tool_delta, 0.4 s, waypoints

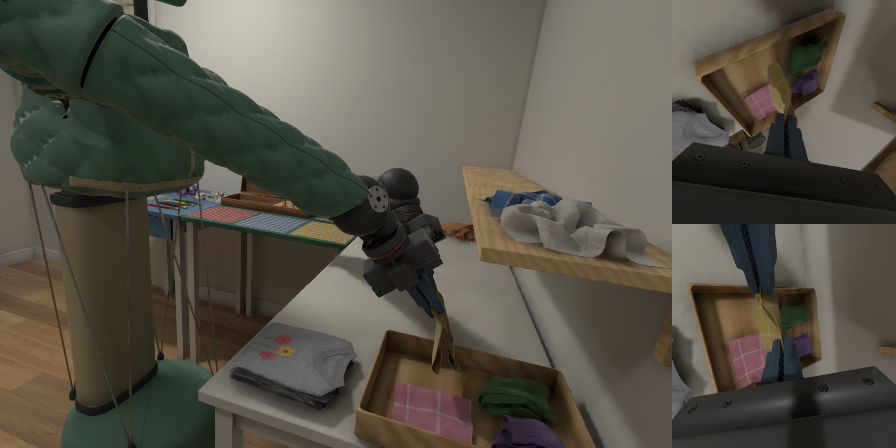R 176 259 518, 65 76 7, 76 -63 -17, 3. L 187 259 601, 25 73 -63, 60 -63 -49, 3. Base. Camera 1213, 2 25 97, 100 -8 0

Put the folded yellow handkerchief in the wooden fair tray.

R477520574499500500497 L546517564499501500497
